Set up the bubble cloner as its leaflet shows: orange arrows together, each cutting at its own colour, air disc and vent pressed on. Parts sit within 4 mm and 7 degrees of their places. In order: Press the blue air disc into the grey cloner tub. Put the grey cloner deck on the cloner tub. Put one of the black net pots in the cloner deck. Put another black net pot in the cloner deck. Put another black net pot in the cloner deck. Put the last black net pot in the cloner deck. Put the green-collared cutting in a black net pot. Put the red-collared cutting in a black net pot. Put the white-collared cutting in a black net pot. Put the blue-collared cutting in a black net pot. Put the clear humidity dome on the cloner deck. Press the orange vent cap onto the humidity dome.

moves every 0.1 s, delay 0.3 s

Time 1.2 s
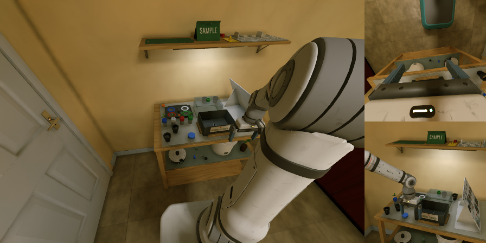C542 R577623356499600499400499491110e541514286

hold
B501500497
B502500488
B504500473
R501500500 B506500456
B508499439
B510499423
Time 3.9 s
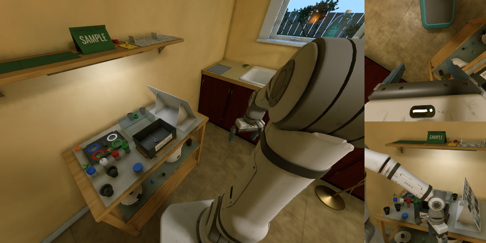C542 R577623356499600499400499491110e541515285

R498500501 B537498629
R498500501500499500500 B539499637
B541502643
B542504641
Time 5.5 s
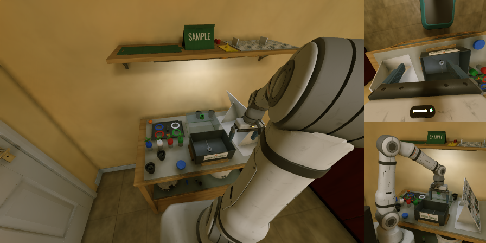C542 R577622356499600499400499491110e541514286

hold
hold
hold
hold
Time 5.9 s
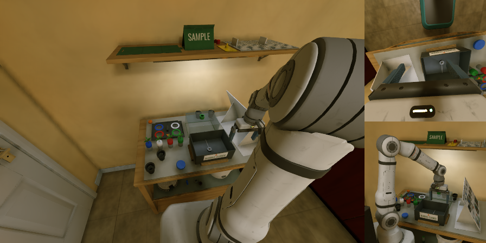C542 R577623356499600499400499491110e541514286

hold
R489498500500500500466 B500500500
R477496499500500499500
R459500498
R448506498
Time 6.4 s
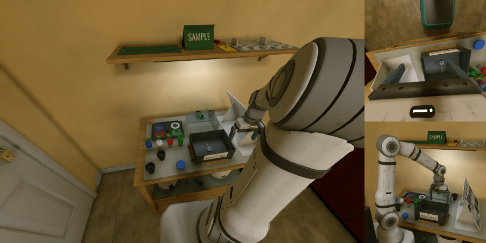C542 R577623356499600499400499491110e541514285

R442512498
R442515498500500501500
R442518498
R443520497
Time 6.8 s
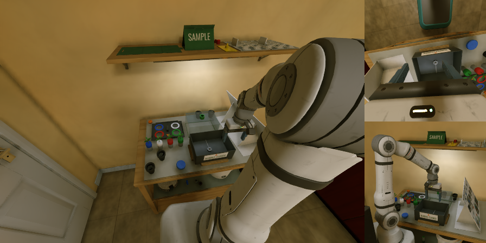C542 R560623355501600499400501491080e537514281

R443524498
R445526498501500501500
R446529498
R448532498
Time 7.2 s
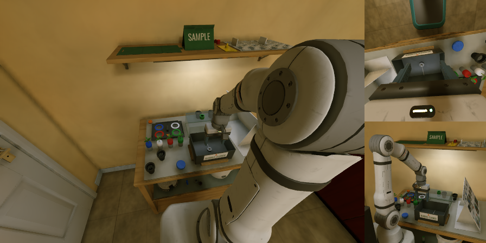C542 R537631355501600499400501492076e534514283

R451537498
R455541499
R461546499
R468549499
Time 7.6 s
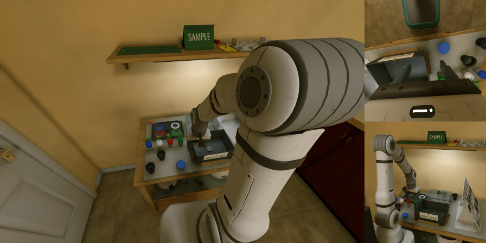C542 R514645354501600500400501492076e529516294

R479546499500500502500
R489538500
R497522500
hold
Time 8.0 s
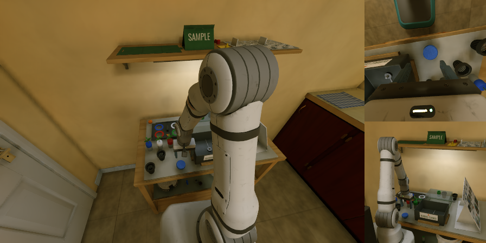C542 R502661354501600500400501492076e518523311

hold
hold
R500500500
R500505497500500500492
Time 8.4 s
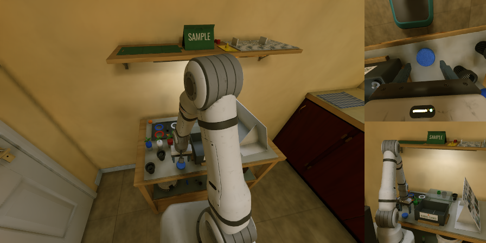C542 R501668354500600500400500492076e516526317

R499514492
R499520491
R499521494500500499492
R500515498
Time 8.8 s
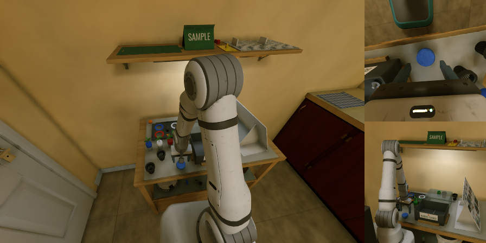C542 R500670353499600500400499492072e515527318

R500508500500500500492
hold
R500500500500500500492
R500500500500500500500
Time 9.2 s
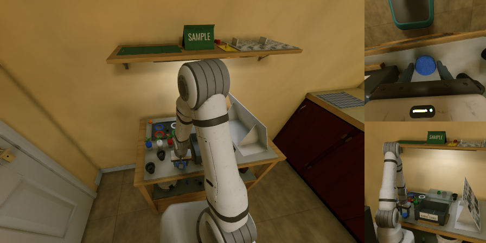C542 R500677351500600500400500492056e512530323

R500498500500500500490
R500488500
R501476501
R505461502
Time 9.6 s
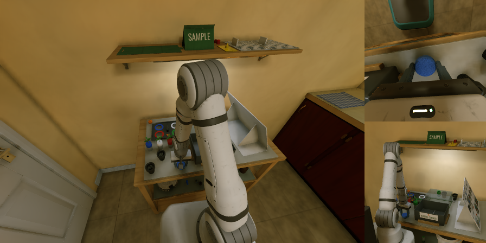C542 R500677351500600500400500492055e512530323

R510453505
R519452512
R528458517
R537466522
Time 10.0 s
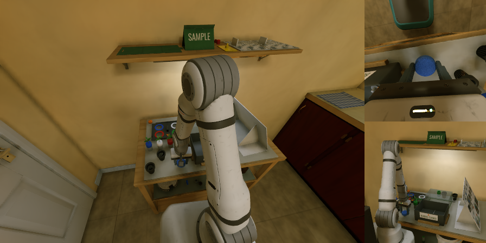C542 R501666352500600500400500492055e519523311

R541472525
R544478527
R545483528
R547489529
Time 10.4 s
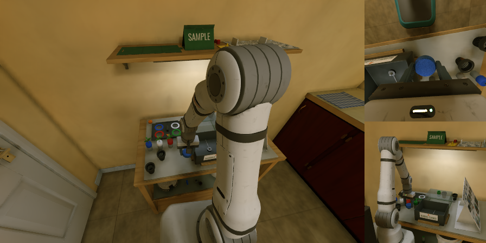C542 R513650359499600500400499492055e528518302

R548493529
R548498529
R545503528
R535510522
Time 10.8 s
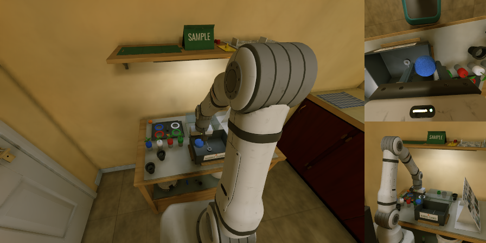C542 R531644369499600500400499492055e534519305

R523514515
R511510507
R504504503
hold
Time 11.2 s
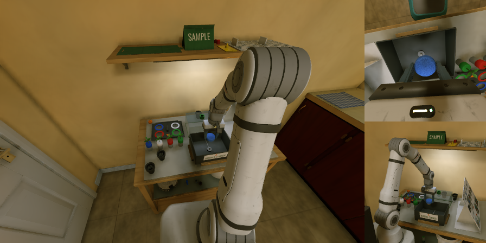C542 R547646379499600499400499492055e540522313

hold
R500508500
R500517501
R500528502
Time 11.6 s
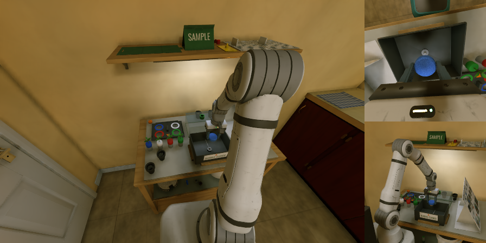C542 R549647380500600500400500492055e540523315

R500534502
R500538501
R500537500
R500531500
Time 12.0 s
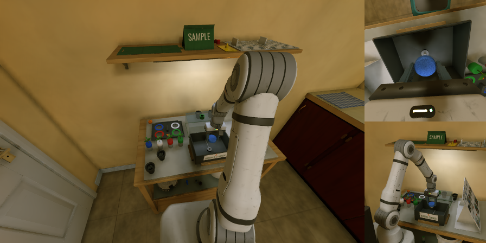C542 R549655381500600500400500492055e541527322

R500524500
R500517500
R500512500
R500510500
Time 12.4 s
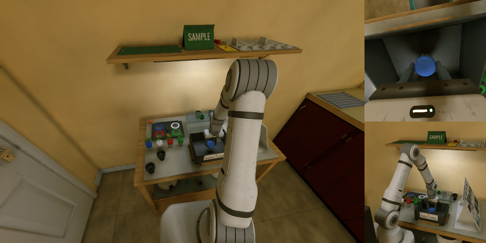C542 R549669381500600500400500492055e542533331

R500508500
R500512500
R500514500
R500514500
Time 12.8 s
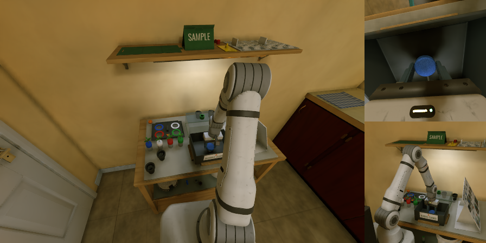C542 R549673381500600501400500492055e543535334

hold
hold
hold
R500509500
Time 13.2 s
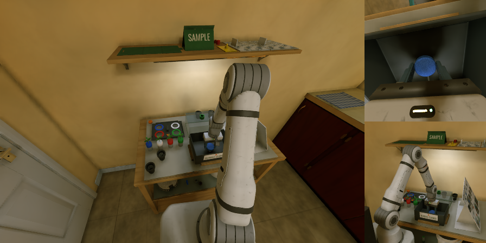C542 R549674382500600501400500492055e543535335

R500506500
R500502500
R500500501
R500499501
R500498501
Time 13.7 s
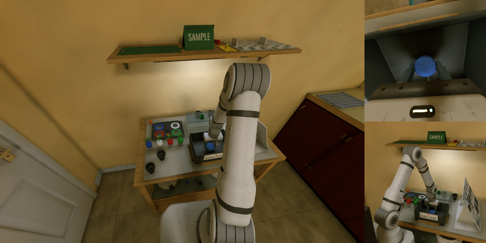C542 R549673381500600501400500492055e543535334

hold
hold
R500498500500500500514
hold
hold
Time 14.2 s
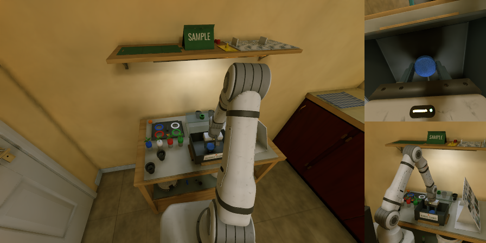C542 R549673381500600500400500492055e543535333

hold
hold
hold
hold
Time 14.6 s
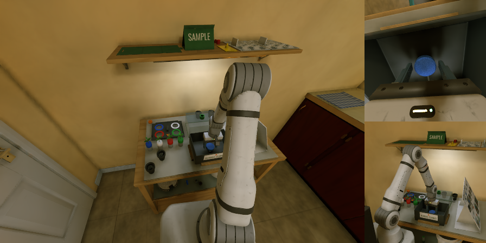C542 R549673381500600500400500492069e543534333

hold
R500495500
R500485500
R495473503500499500500
R485465508
R474462515500499500500
R467465520500499500500
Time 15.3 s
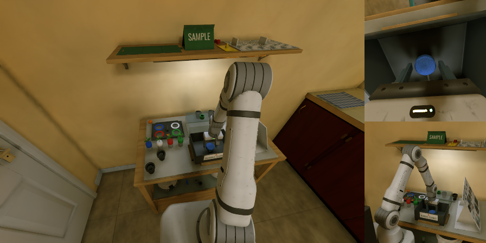C542 R549669381500600500400500492069e542532329

R462469524500498500500
R459474526
R456478527500499500500
R455483527500499500500
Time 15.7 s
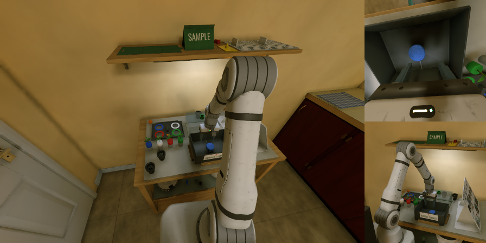C542 R539655388500600500401500490069e535528324

R454488528500498500500
R454493529
R454498529500498501500
R453502529
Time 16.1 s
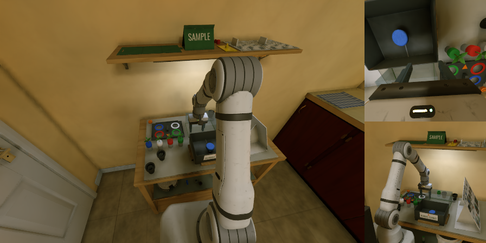C542 R521647399501600500401501488069e528530327

R454508528
R454513528501499500500
R456519527501498500500
R458523526
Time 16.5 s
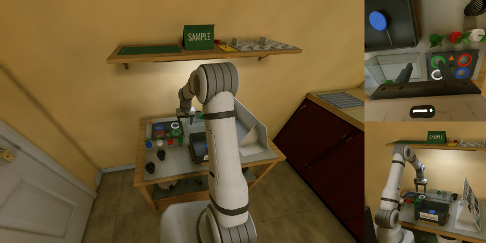C542 R503646410500600500401500486069e519538336

R461529524500498501500
R464533523
R471535518
R481531511501499500500
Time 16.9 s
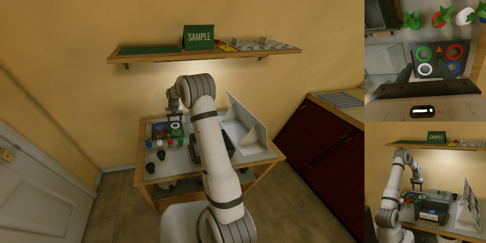C542 R486654421501600500401501484069e510550346

R492522505
R498510502
hold
hold
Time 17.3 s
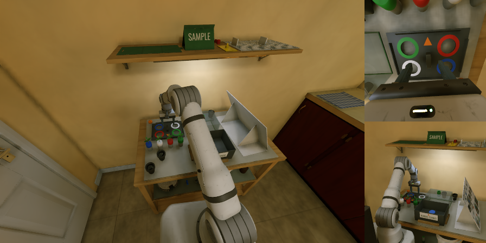C542 R476667428501600500402501482069e504562352

hold
hold
R497501500500502500460
R494504499500504500460
R494511499500504500460
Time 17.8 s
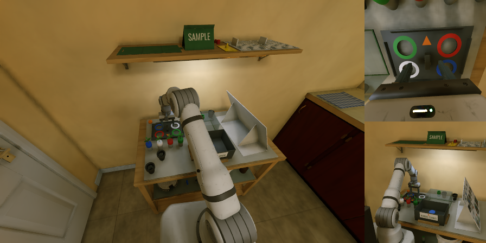C542 R476669428500600500402500482069e504562353

R497517500500502500460
R500518500500500501461
R501515500
R501508500500500500500
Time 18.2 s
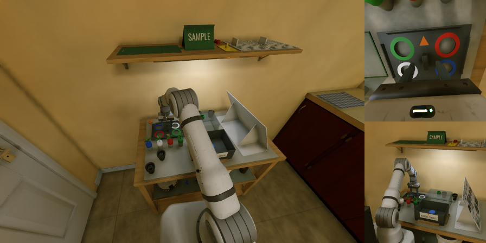C542 R474671428500600500401501486046e502565354

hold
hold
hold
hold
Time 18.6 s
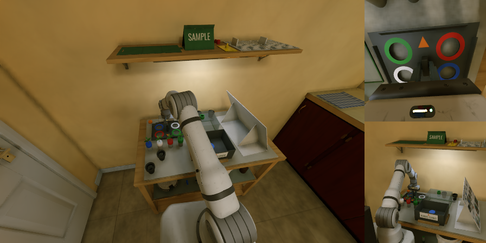C542 R474677428500600500401500486016e502567355

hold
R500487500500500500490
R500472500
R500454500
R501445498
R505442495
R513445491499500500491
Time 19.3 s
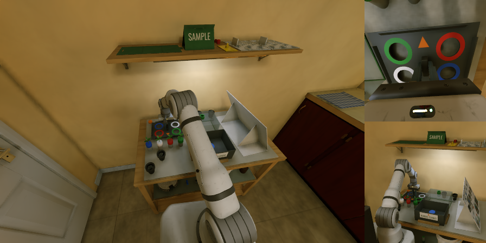C542 R474670428500600500401500486016e503562352

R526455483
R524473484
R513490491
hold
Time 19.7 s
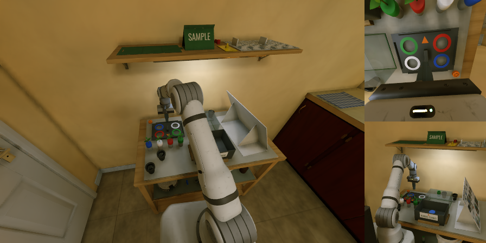C542 R477648426500600500401500486000e508549344

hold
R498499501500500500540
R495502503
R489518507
